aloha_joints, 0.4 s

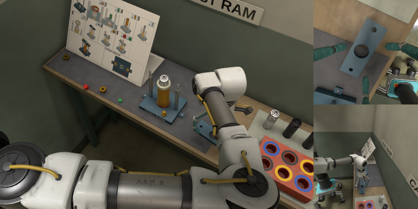R joints 93 83 -111 107 85 -73 -132, 453 -534 42, 0 0 -100, -92 40 0, 92, tips 0 -52 200, 45 26 199, -45 26 199. Torso joints 426. Base. Camera -74 -487 938, 54 17 -82, 29 -96 0
[1.625, 1.440, -1.930, 1.860, 1.478, -1.270, -2.298, 0.52, 0.000, -0.052, 0.200, 0.045, 0.026, 0.199, -0.045, 0.026, 0.199, 0.426, 0.000, 0.000, 0.000]

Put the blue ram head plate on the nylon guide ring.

[1.580, 1.421, -1.946, 1.833, 1.463, -1.211, -2.299, 0.52, 0.000, -0.051, 0.199, 0.044, 0.026, 0.199, -0.044, 0.025, 0.199, 0.426, 0.000, 0.000, 0.000]
